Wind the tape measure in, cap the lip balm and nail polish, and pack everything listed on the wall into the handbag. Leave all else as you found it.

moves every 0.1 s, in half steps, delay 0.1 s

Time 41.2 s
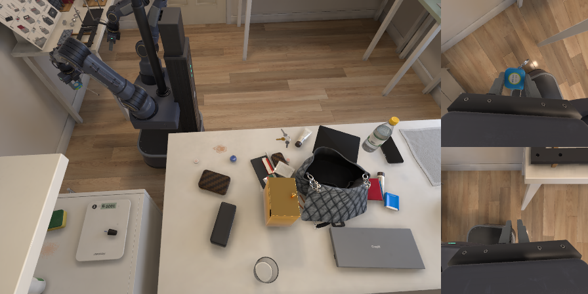C558 R324740587458590493484500599011e421657595 L287751517483598511554500584041e350655466

R501456498e500458500 L502456501e500458500
R501456498e500458500 L500454500e500458500
R503456499e500458500 L501456498e500458500
R502458501e500458500 L501458498e500458500
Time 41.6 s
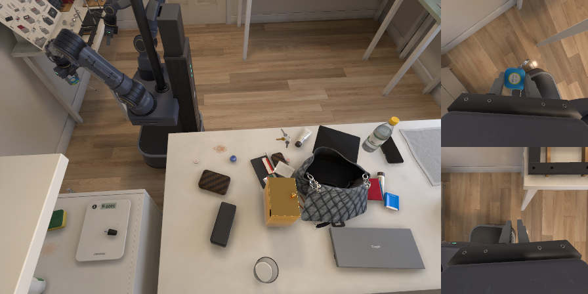C558 R324731586458590493484500599011e421648595 L287742517482598511554500584041e350646466

R502458501e500456500 L503458499e500458500
R501456498e500458500 L502456501e500458500
R501456498e500458500 L502456501e500458500
R501458498e500458500 L501458498e500458500
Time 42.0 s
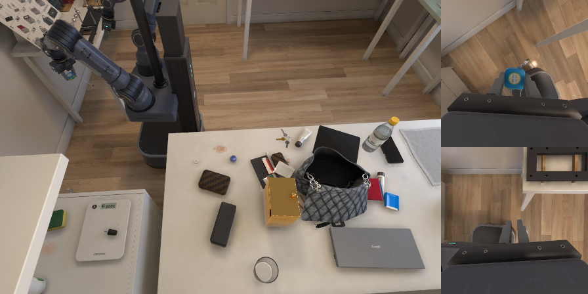C558 R324722587458590493484500599011e421639595 L287733517482598511554500584041e350637466

R502460501e497458501 L501460498e498458499
R503458499e500456500 L503458499e500458500
R503456499e500456500 L502454501e500456500
R503454499e500456500 L502454501e500456500
